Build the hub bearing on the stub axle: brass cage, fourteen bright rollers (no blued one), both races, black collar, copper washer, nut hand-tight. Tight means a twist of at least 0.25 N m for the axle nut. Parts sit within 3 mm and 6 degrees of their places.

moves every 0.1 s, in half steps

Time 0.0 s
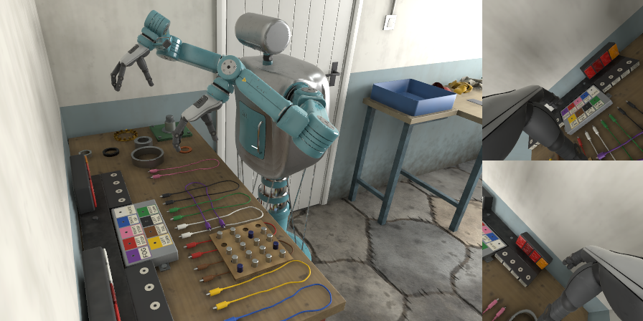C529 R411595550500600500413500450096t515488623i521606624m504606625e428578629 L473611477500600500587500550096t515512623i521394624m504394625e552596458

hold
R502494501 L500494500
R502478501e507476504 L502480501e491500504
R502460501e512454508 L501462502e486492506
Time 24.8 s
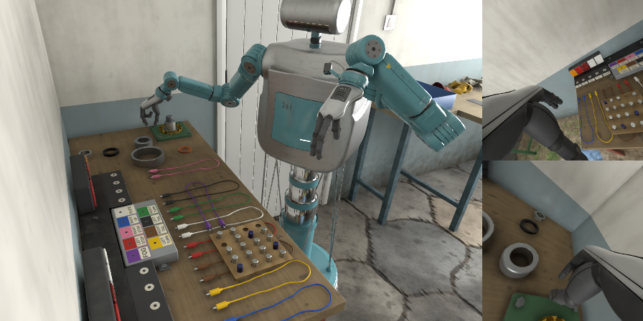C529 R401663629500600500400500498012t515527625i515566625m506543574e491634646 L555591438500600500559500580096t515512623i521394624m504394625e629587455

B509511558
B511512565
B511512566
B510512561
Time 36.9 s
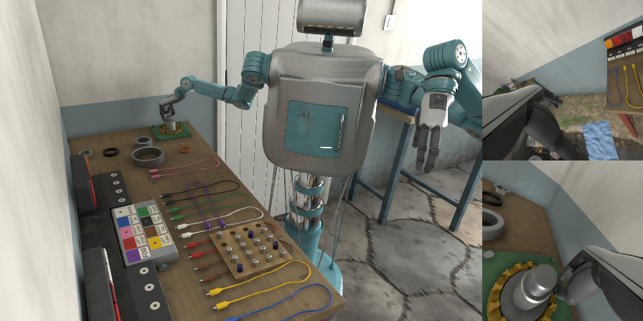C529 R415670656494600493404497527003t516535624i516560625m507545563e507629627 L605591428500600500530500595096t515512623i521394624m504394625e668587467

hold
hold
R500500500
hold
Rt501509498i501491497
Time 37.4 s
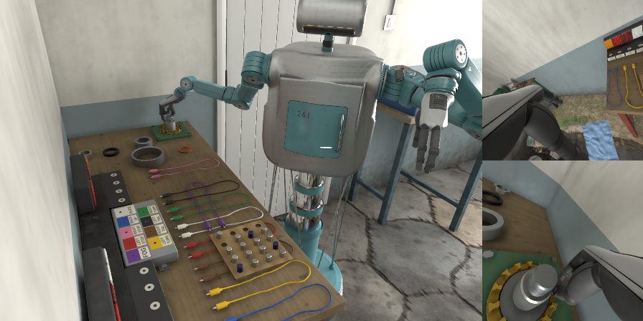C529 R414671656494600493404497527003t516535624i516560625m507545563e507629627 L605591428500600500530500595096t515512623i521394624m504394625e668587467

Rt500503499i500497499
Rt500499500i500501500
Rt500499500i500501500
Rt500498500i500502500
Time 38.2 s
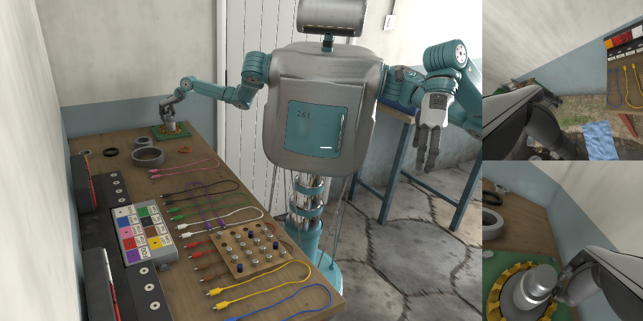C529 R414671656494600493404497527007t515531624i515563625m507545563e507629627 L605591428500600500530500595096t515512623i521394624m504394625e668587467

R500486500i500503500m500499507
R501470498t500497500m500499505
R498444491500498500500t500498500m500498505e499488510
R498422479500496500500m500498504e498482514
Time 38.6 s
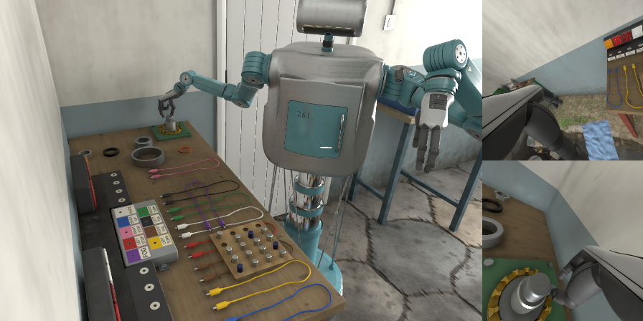C529 R414662654494600493404496526011t515528624i515566625m507543569e507627629 L605591428500600500530500595096t515512623i521394624m504394625e668587467

R496418453498494499500e499482512
R495428428498492499500m499500502
R496446410498490499500m499501502
R496466397499488498500
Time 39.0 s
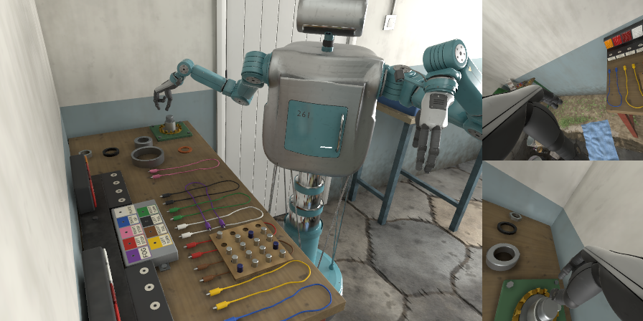C529 R413649641495600492402497521011t515528624i516567625m506542572e507625630 L605591428500600500530500595096t515512623i521394624m504394625e668587467

R497482391498486499500
R500490390498486499500m500501501
R504496389498486499500m500501501
R506502390498484499500m500501501
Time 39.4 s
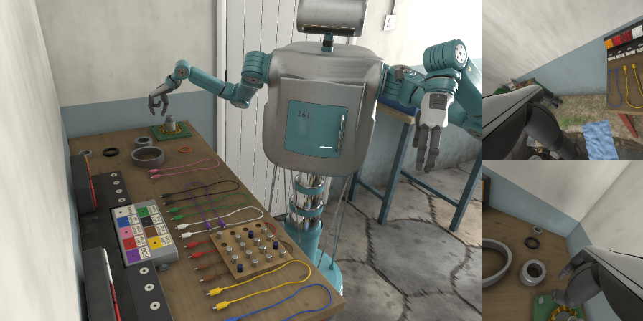C529 R413646615496600491401497510012t515528624i516567625m506543574e505628628 L605591428500600500530500595096t515512623i521394624m504394625e668587467

R508506390498484499500
R510506391498486499500
R512508389496486499500
R516510390496486499500
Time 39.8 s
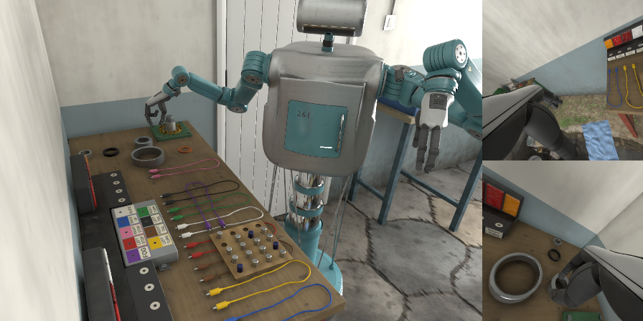C529 R416648591498599489400498500012t515528624i516567625m506543574e502632624 L605591428500600500530500595096t515512623i521394624m504394625e668587467

R518510391498486499500
R522510392498484499500
R524512392498484499500
R528514394498486499500
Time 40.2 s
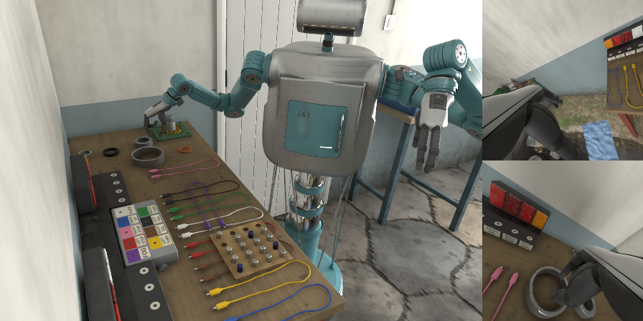C529 R420650568499599488401498489012t515528624i516567625m506543574e497635618 L605591428500600500530500595096t515512623i521394624m504394625e668587467

R530514394498486499500
R533514395498486499500
R535514396498484499500
R539516397498484499500
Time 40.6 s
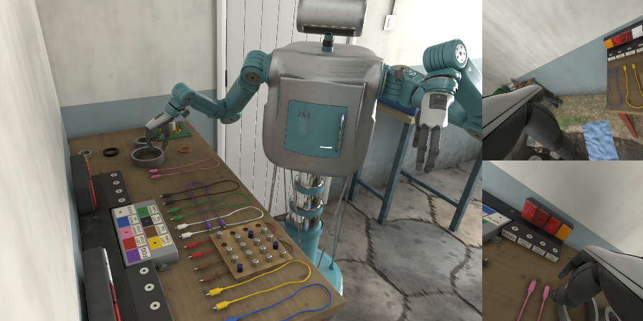C529 R427653548500599488402498480012t515528624i516567625m506543574e491639610 L605591428500600500530500595096t515512623i521394624m504394625e668587467

R541514399498484499500
R545516400496486499500
R546516401496486499500
R550516402498486499500
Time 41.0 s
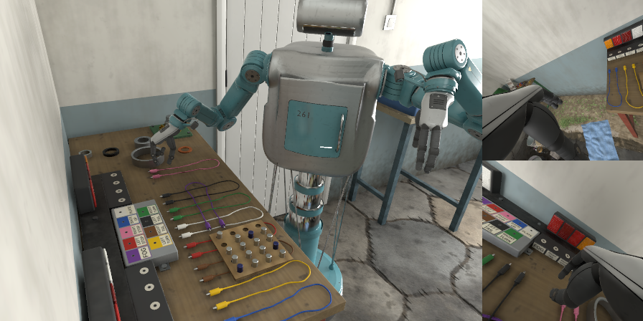C529 R437657524502599486405498468012t515528624i516567625m506543574e486643600 L605591428500600500530500595096t515512623i521394624m504394625e668587467

R552514404498486499500e474512445
R554516405498484499500
R557516406499484498500
R559514407499486498500
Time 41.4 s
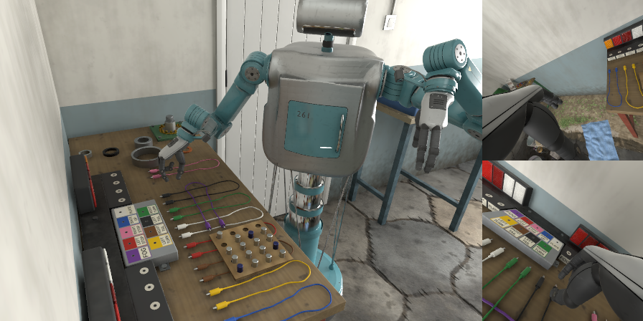C529 R447660506504599486409498459012t515528624i516567625m506543574e481646587 L605591428500600500530500595096t515512623i521394624m504394625e668587467

R563516410498486499500
R565516410498486499500
R568514413496486499500
R570514414496486499500
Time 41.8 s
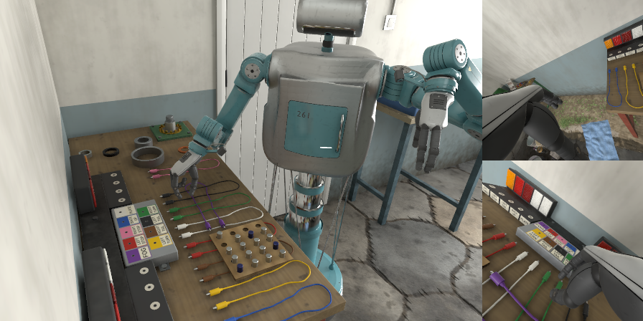C529 R463664484506599485414498449012t515528624i516567625m506543574e483649571 L605591427500600500530500595096t515512623i521394624m504394625e668587467

R571514416498484499500
R571514416498486499500
R575514419498486499500
R575514423498486499500
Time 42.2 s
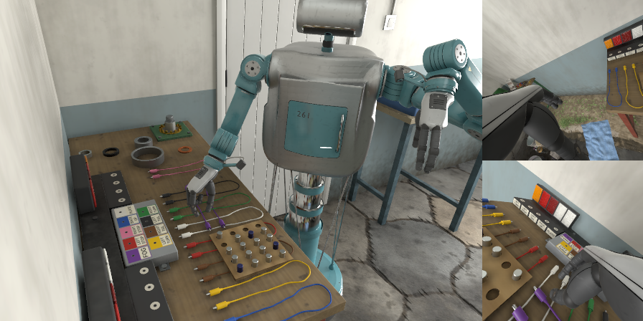C529 R479667467508599486420497440012t515528624i516567625m506543574e489651557 L605591427500600500530500595096t515512623i521394624m504394625e668587467

R567514431498488499500
R555514445498490499500
R537512465498494499500
R519508483
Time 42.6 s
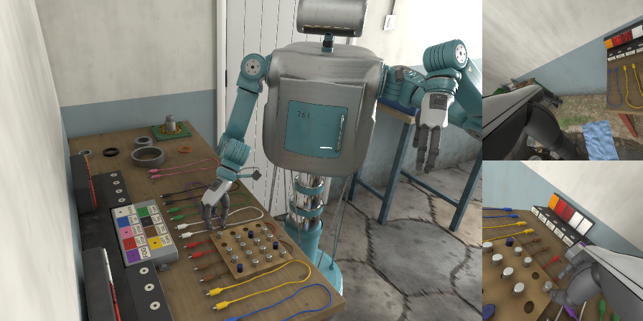C529 R489669456508599485423497436012t515528624i516567625m506543574e495650547 L605591427500600500530500595096t515512623i521394624m504394625e668587467

R508506494
Re494498500
hold
hold
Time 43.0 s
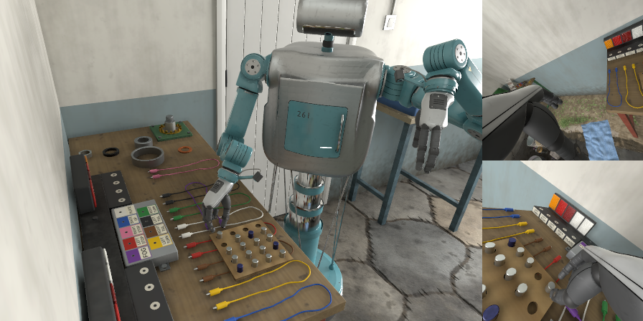C529 R489670456509598485423497436012t515528624i516567625m506543574e495650547 L605591428500600500530500595096t515512623i521394624m504394625e668587467

hold
R501508496500498500500
R504520493
R506526493
R505524497
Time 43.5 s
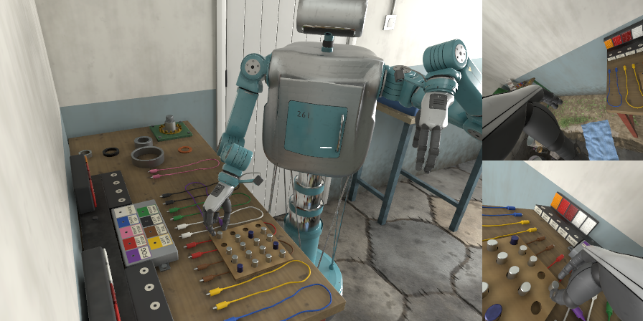C529 R490673455509598485424497435012t515528624i516567625m506543574e496651547 L605591427500600500530500595096t515512623i521394624m504394625e668587467

R502516499
hold
hold
Rt500502500i500497500
Rt500504500i500495500
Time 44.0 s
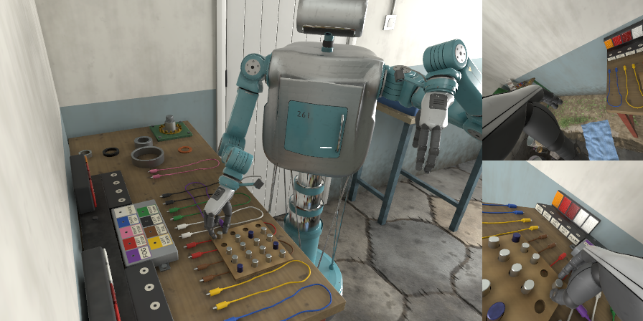C529 R490675455509598485424497435012t515528624i516567625m506543574e496651548 L605591427500600500530500595096t515512623i521394624m504394625e668587467

Ri500495500
Rt500503501i500496500
Rt500501500i500497499
Rt501505499i501493498m500500499
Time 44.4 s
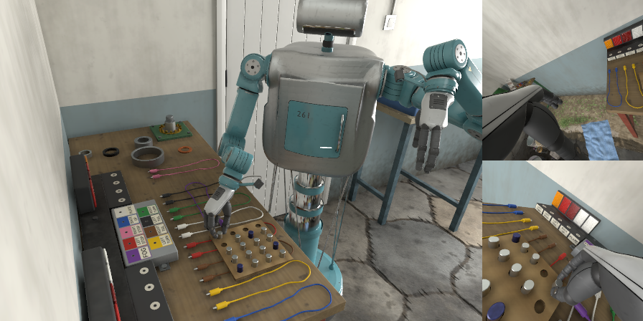C529 R490675455509598485424497435006t515532624i516562626m506543574e496651548 L605591428500600500530500595096t515512623i521394624m504394625e668587467

Rt501511496i502488496m500500497
Rt501513496i502487496
R500498500m500500497
R498488501t501511497m500500497
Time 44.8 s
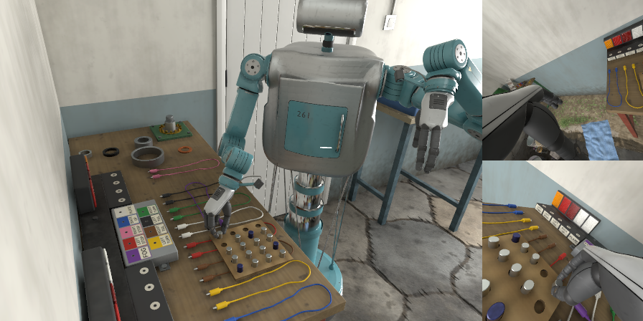C529 R490675455509598485424497435003t515533624i516559625m506544571e496651548 L605591427500600500530500595096t515512623i521394624m504394625e668587467

R495478505500502500500m500500497
R478474519500506500500m500500497
R458476538500510500500
R440480558500516500500i501489496m500500497
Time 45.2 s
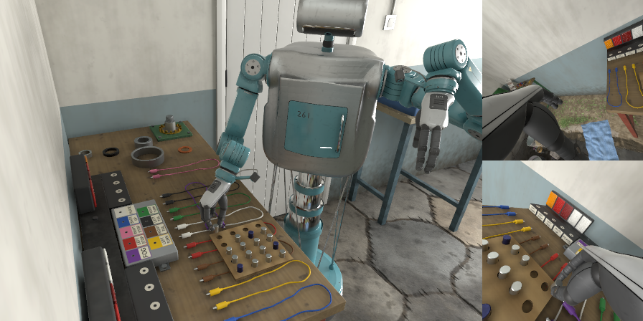C529 R487671457508598485422497437003t515533624i516558625m506544568e494651550 L605591427500600500530500595096t515512623i521394624m504394625e668587467

R426480573500520500500
R422482580500522500500
R421482582500522500500m500500497e466496561
R424482585502522501500
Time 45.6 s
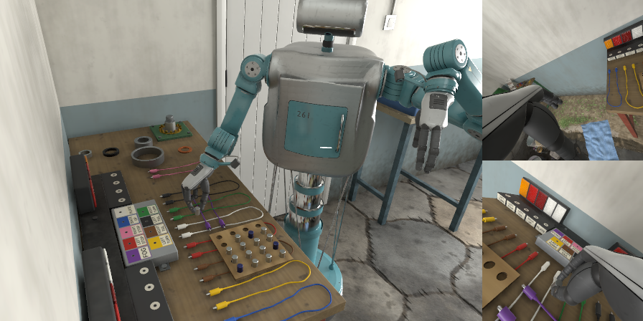C529 R472667473506598483414497449003t515533624i516558625m506544566e488651562 L605591428500600500530500595096t515512623i521394624m504394625e668587467

R426482585502522501500
R430484588500522500500m500501499
R431484591500524500500
R433482591502524501500
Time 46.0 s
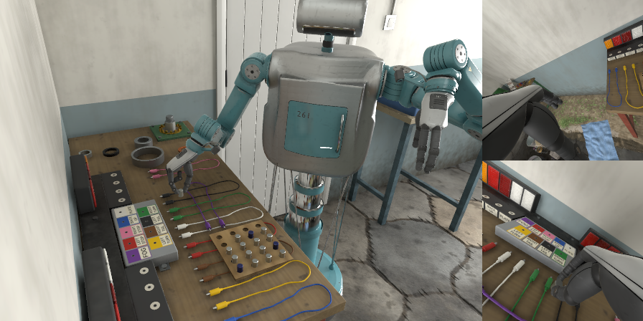C529 R454663494503598482406497466004t515533624i516558625m506545563e484649576 L605591428500600500530500595096t515512623i521394624m504394625e668587467

R437482592502522501500
R438482595502522501500e497484563
R441482598502524501500e501484563
R445482599500524500500e509486558
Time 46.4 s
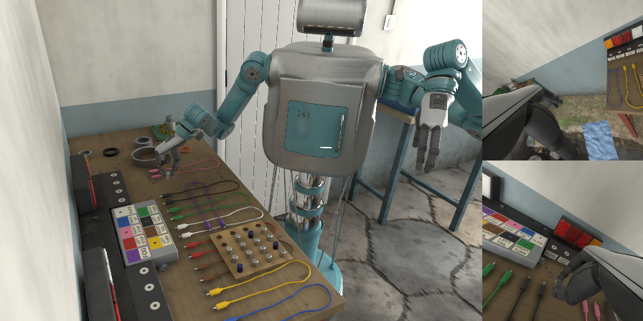C529 R441658514500598482402497482004t515533624i516558625m506545563e484646589 L605591428500600500530500595096t515512623i521394624m504394625e668587467

R447482599500524500500
R451482601502524501500
R454480604502524501500
R458480605502524501500
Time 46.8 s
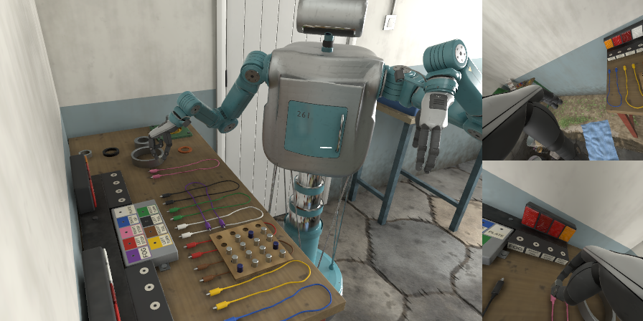C529 R430654536497598482400497500004t515533624i516558625m506545563e488644600 L605591427500600500530500595096t515512623i521394624m504394625e668587467

R460482605500524500500
R464484606500524500500e524488540
R467484609502524501500e522486539
R471484610502526501500e524486534
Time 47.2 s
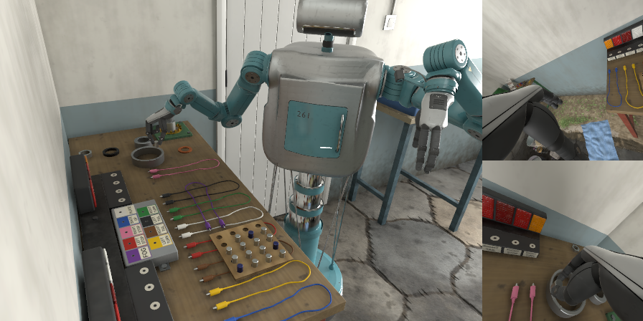C529 R423651559495598483401498517004t515533624i516558625m506545563e493642608 L605591427500600500530500595096t515512623i521394624m504394625e668587467

R474484609502526501500e523488529
R478484610502524501500e524488527
R481484611502524501500e522488527
R483486614500524500500e522488527
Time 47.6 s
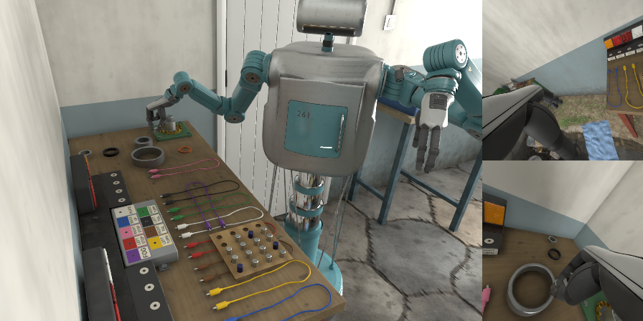C529 R418647583492598485406497535004t515533624i516558625m506545563e498639614 L605591428500600500530500595096t515512623i521394624m504394625e668587467

R487488613500524500500
R491488614502522501500
R495490613502522501500
R497492613502524501500
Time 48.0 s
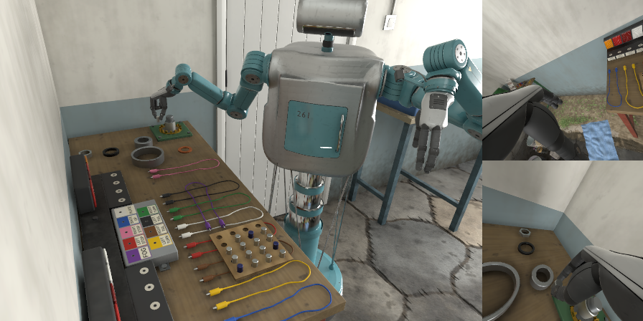C529 R416645607489598486413498550004t515533624i516558625m506545563e502636619 L605591428500600500530500595096t515512623i521394624m504394625e668587467

R499496614502524501500
R503500615500524500500
R506506614500522500500
R511514611502522501500e520486518
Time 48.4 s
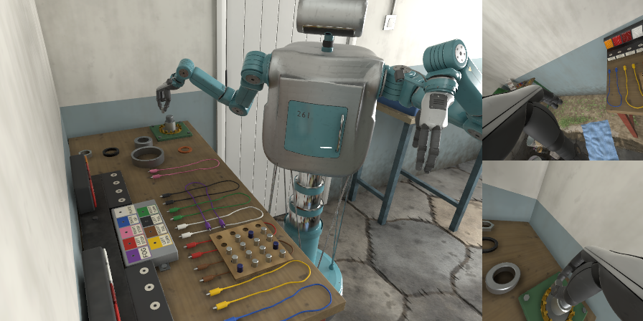C529 R416645632487598488423498564004t515533624i516558625m506545563e505633623 L605591428500600500530500595096t515512623i521394624m504394625e668587467

R511526609502522501500
R512546599502520501500
R512566584502516501500
R509578557502510501500
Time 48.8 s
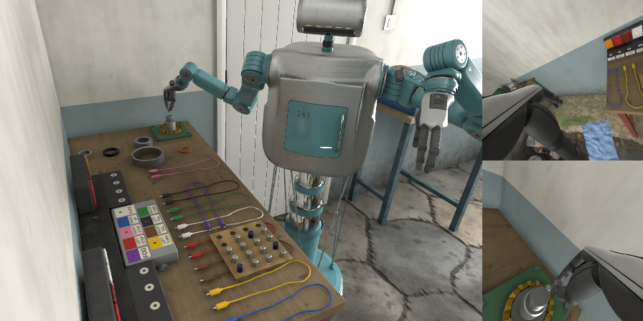C529 R419654653486599490433498574004t515533624i516558625m506545563e509633624 L605591428500600500530500595096t515512623i521394624m504394625e668587467

R506576531502506501500
R503556511
R499532502
R500514500
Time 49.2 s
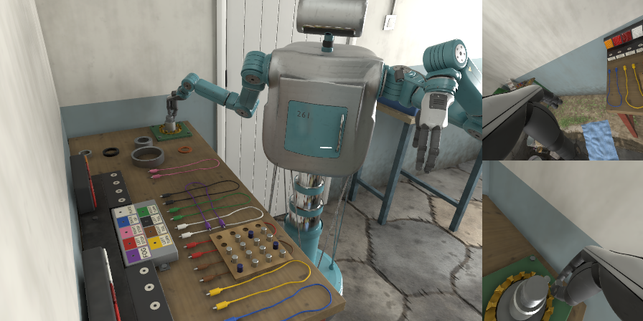C529 R420666657485599491435497576004t515533624i516558625m506545563e511636621 L605591427500600500530500595096t515512623i521394624m504394625e668587467

hold
hold
hold
hold
R499508498
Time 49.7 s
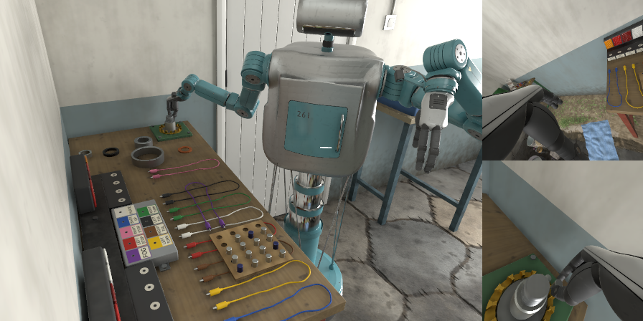C529 R420667657485599492435497576004t515533624i516558625m506545563e511636621 L605591428500600500530500595096t515512623i521394624m504394625e668587467

R497518497
R499518498
R500510500
R501504498
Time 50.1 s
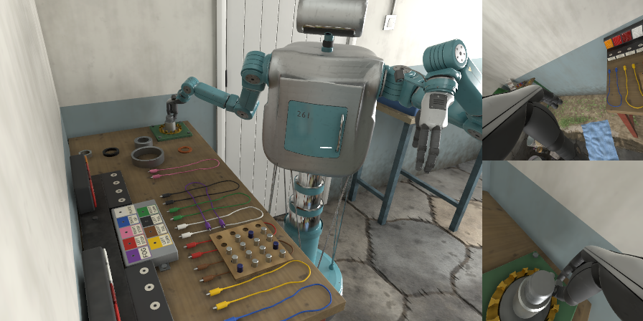C529 R419670657485599491435497576004t515533624i516558625m506545563e511637620 L605591428500600500530500595096t515512623i521394624m504394625e668587467

R499502496
R501502496
R501504498
R500506500
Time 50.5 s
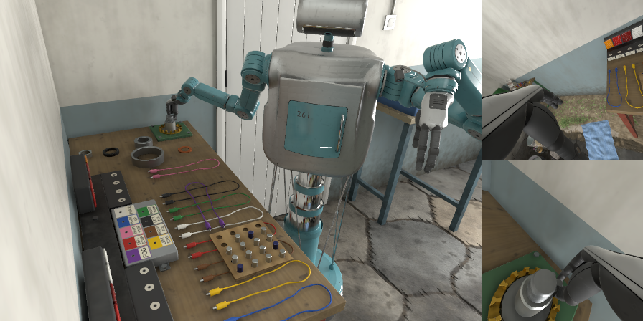C529 R419670656485599492435497576004t515533624i516559625m506545563e511637620 L605591428500600500530500595096t515512623i521394624m504394625e668587467

R499506502
hold
hold
hold
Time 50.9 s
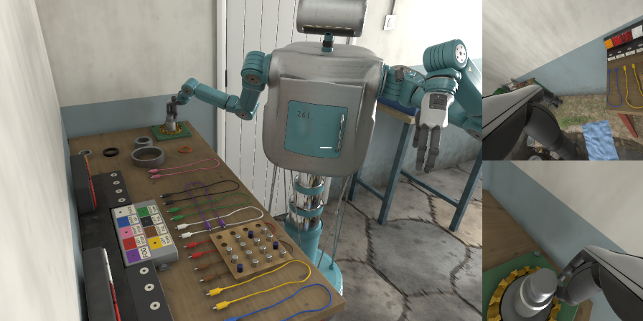C529 R419671657485599491435497576004t515533624i516558625m506545563e511638620 L605591428500600500530500595096t515512623i521394624m504394625e668587467

Rt501506498i501495498
Rt500499500i500499500
Ri500501500
Rt500499500i500501500
Rt500498500i500502500
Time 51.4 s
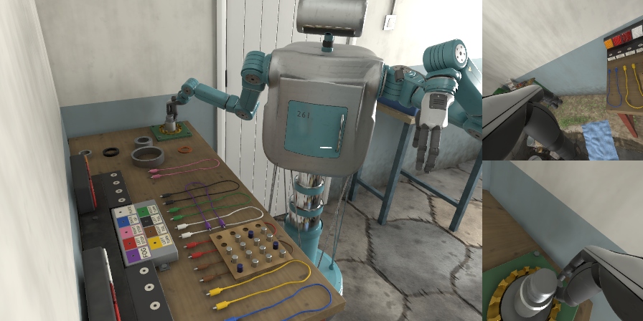C529 R419671657485599491435497576006t515531624i516560625m506545563e511638620 L605591428500600500530500595096t515512623i521394624m504394625e668587467

hold
hold
Ri499501500m500500502
R500494500t500498500i499504500m500499505
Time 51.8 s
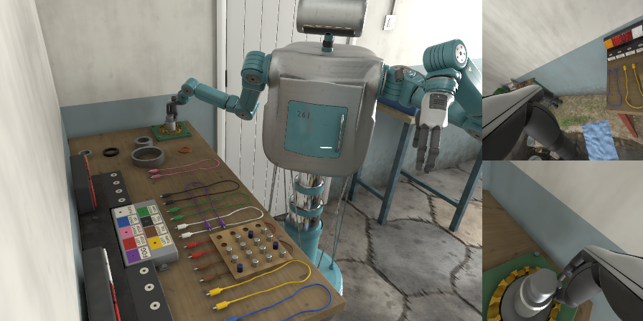C529 R419671657485599491435497576009t515530624i515562625m506545564e511638620 L605591428500600500530500595096t515512623i521394624m504394625e668587467

R500480500m500497506
R499456496i500503500m500499506
R497430487500498500500
R493418465500492500500m500501504
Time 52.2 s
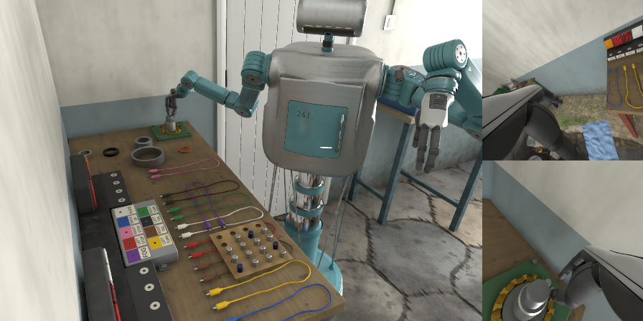C529 R419660654485599491434497575012t515528624i515566625m506543570e510635622 L605591428500600500530500595096t515512623i521394624m504394625e668587467

R489422437502488501500m500501503
R485436413504484501500m500500502
R484456400504480499500m500500502
R485474392504478499500
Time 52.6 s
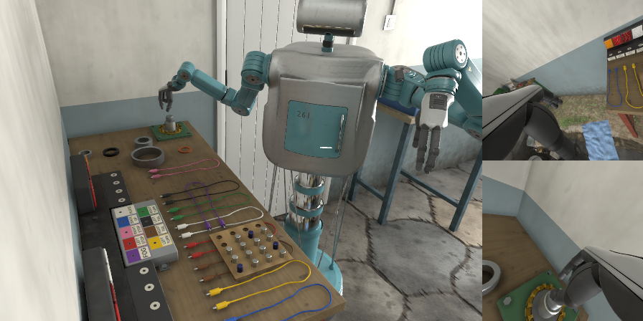C529 R416648639486599493426494567012t515528624i515566625m506543573e507634623 L605591427500600500530500595096t515512623i521394624m504394625e668587467

R487486390504478499500
R489494389504476499500
R492498386504476501500
R496502387504476501500
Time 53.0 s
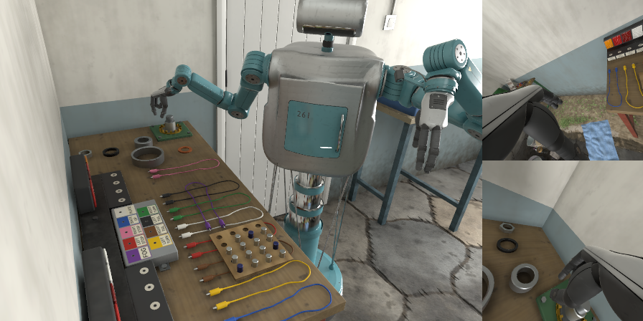C529 R414646612487599494415491552012t515528624i515566625m506543574e503636619 L605591428500600500530500595096t515512623i521394624m504394625e668587467

R500504388504476499500e479506486
R504506389504476499500e477504487
R507508388504476499500e476506483
R511510387504476499500e473508478
